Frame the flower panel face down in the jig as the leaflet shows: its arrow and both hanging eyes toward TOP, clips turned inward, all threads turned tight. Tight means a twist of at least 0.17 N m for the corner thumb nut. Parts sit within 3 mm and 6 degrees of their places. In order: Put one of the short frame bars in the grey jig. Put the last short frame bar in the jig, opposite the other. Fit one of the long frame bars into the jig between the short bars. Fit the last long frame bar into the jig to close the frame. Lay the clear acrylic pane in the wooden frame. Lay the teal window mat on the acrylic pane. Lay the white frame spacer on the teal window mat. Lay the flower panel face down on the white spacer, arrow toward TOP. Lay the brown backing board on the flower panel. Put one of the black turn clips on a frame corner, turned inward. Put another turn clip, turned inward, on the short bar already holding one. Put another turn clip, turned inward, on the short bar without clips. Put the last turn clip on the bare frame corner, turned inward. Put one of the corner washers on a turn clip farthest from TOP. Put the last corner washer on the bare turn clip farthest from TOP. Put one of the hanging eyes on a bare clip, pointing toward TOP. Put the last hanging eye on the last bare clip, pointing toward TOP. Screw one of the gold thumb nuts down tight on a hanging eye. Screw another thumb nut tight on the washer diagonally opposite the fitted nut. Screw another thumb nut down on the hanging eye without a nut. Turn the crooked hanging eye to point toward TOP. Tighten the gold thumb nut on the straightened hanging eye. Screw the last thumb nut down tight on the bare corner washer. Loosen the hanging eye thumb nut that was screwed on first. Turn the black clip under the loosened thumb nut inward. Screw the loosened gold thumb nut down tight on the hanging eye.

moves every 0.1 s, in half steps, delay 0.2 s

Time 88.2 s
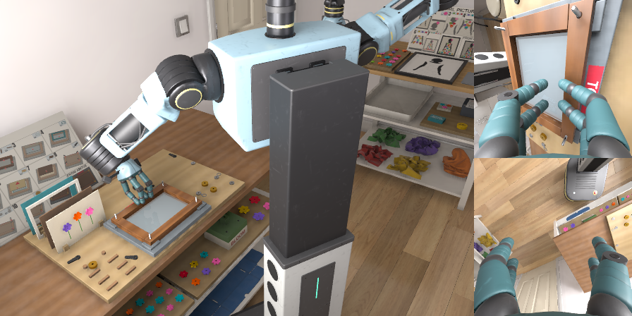C533 R577619585500600500410500457112t519434631i519566631m481566631r481434631e634557534 L418706513542585468432553551013t519515631i519485631m481486631r481515631e417630463

Lt500501501
Lt500501500i500499500m500499500
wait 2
L501496498501492503500
L499490496503482503500
L499478496504458508500
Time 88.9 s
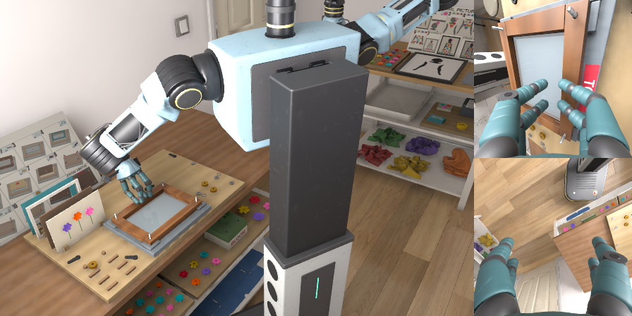C533 R577619585500600500410500457112t519434631i519566631m481566631r481434631e634557534 L418706513542585469432552551014t519515631i519485631m481485631r481515631e417630463

L499466496505434510500
L493456496506410515500
L485452499505392516500
L468452506502382520500
L453458516498378518500
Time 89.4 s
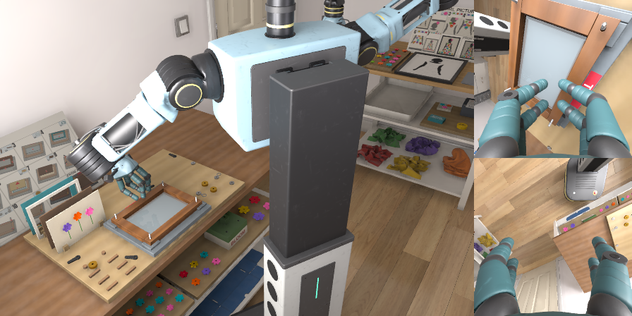C533 R577619585500600500410500457112t519434631i519566631m481566631r481434631e634557534 L417700513543590490412544519014t519515631i519485631m481485631r481515631e414626451

L435464525494378519500
L425468530492378516500
L420470532489378515500
L417472534485378514500
L417472534482378511500
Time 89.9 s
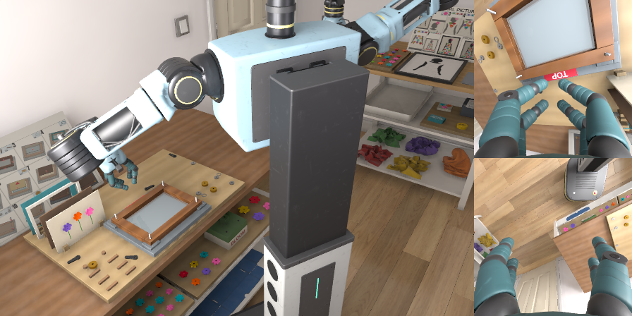C533 R577619585500600500410500457112t519434631i519566631m481566631r481434631e634557534 L404692518523595519427530438014t519515631i519485631m481485631r481515631e411616438

L417472535480378508500
L417472535480378504500
L414472537478376501500
L415472535480378497500
L414474530480382496500
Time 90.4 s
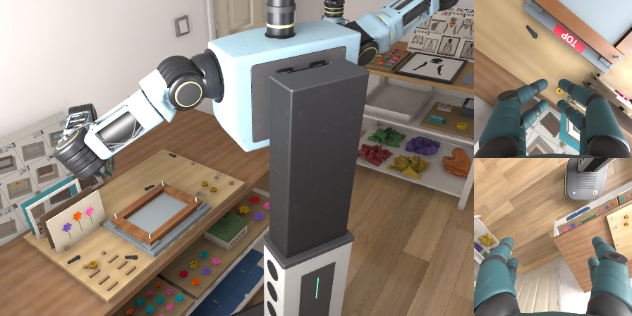C533 R577619585500600500410500457112t519434631i519566631m481566631r481434631e634557534 L385686526501599515506515401014t519515631i519485631m481485631r481515631e411619445

L417476510483398494500
L415480484487418494500
L414486448493446496500
L412492416496470499500
L416496396
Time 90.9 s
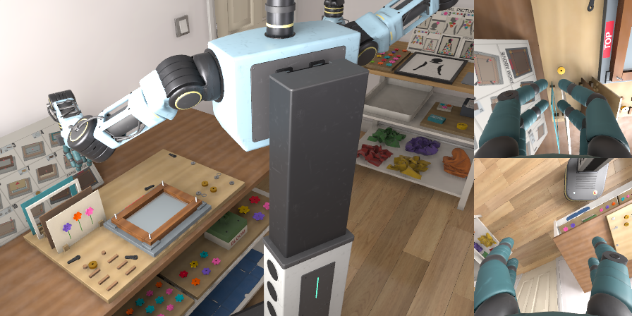C533 R577619586500600500410500457112t519434631i519566631m481566631r481434631e634557534 L366681528500600501575501433014t519515631i519485631m481485631r481515631e411622465

L421498394
L437498412
L454498436
L474498464
L489498484
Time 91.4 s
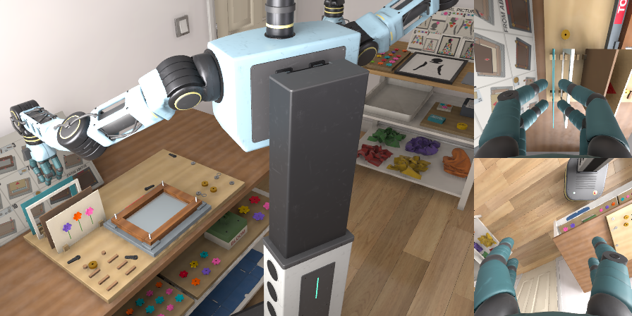C533 R577619585500600500410500457112t519434631i519566631m481566631r481434631e634557534 L348680507500600500580500440014t519515631i519485631m481485631r481515631e408617460

hold
hold
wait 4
L504498499
hold
hold
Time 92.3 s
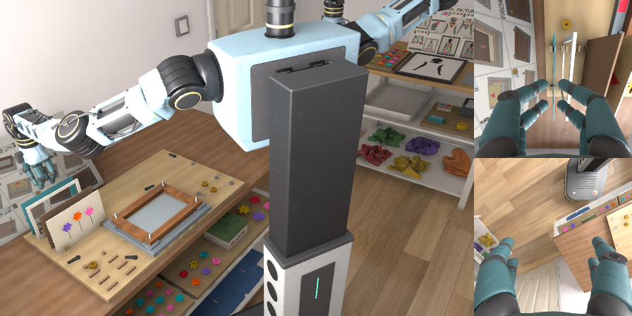C533 R577619585500600500410500457112t519434631i519566631m481566631r481434631e634557534 L347680505500600500580500440014t519515631i519485631m481485631r481515631e408616460

hold
L501504498
L501510496
L503520497
L503528497
L503534497
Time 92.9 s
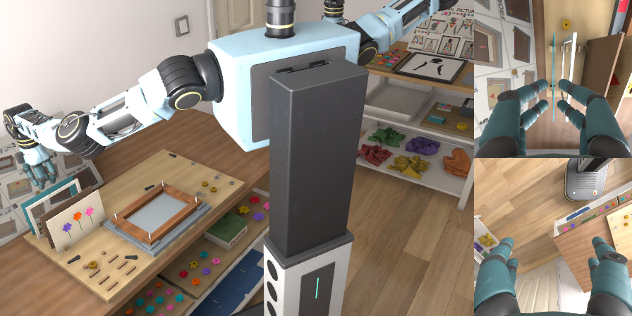C533 R577619585500600500410500457112t519434631i519566631m481566631r481434631e634557534 L347681505500600500580500440014t519515631i519485631m481485631r481515631e408616460

L503534499
L503526499
L503516499
L501508498
hold
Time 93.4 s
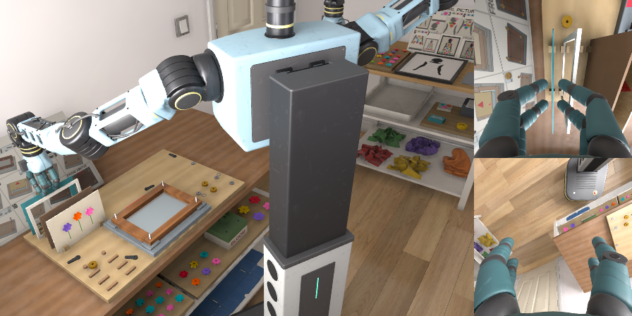C533 R577619585500600500410500457112t519434631i519566631m481566631r481434631e634557534 L347688505500600500580500440014t519515631i519485631m481485631r481515631e409618462

hold
L503498499t500495500i500505500m500505500r500496500
hold
Lt500495500i500505500r500496500
Lt500495500i500505500m500505500r500496500
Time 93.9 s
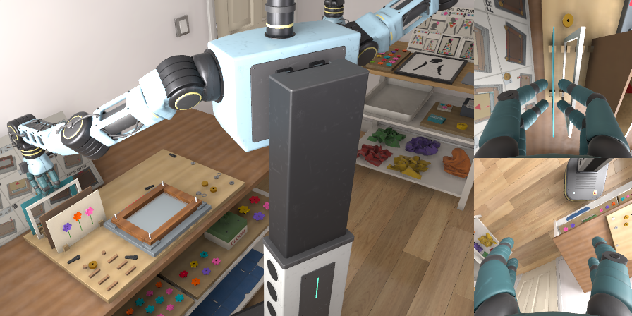C533 R577619585500600500410500457112t519434631i519566631m481566631r481434631e634557534 L347689505500600500580500440013t519514631i519485631m481486631r481514631e409618463

Lt500495500i500505500m500505500r500496500
Lt500495500i500505500m500505500r500496500
Lt499500500i500502500m500504500r500496500
Lt500499499m500501499r500498500
Lt500491496i500513494m500512494r500489495
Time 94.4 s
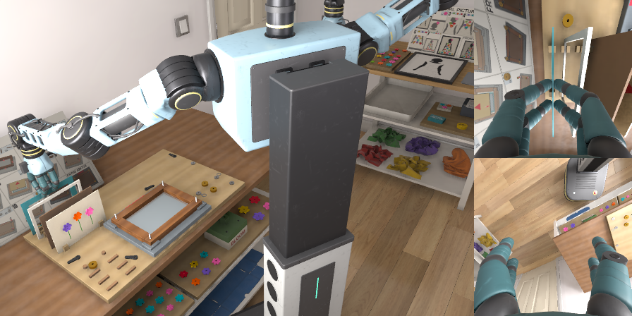C533 R577619585500600500410500457112t519434631i519566631m481566631r481434631e634557534 L347689505500600500580500440000t519507632i519492632m481492631r481508631e409619463

Lt500483491i500523486m500523486r500478487
Lt500479488i500530480m500530480r500471481
hold
Lr500473482
L503490499
L503478499
L507462504
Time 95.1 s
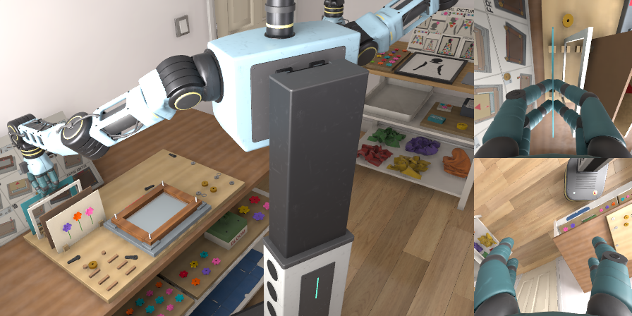C533 R577619585500600500410500457112t519434631i519566631m481566631r481434631e634557534 L347689505500600500580500440000t519505630i519494631m481494630r481506630e409618462

L513450513
L530446535
L550450559
L570458587
L585468606501500498500
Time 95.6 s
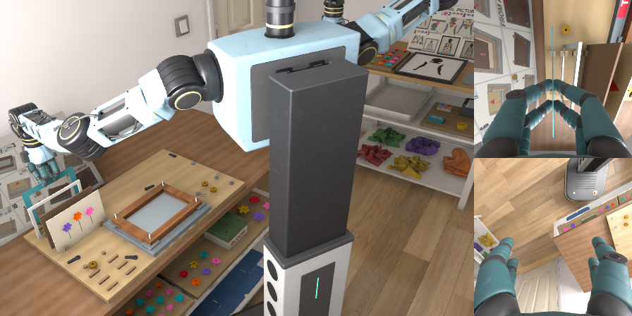C533 R577619585500600500410500457112t519434631i519566631m481566631r481434631e634557534 L350681509499600500580500440000t519505630i519494631m481495630r481506630e408617460

L592474617
L592474617501502498500
L587476605501512498500
L579480585500526500500e513504549
L565486551500548500500e506500521
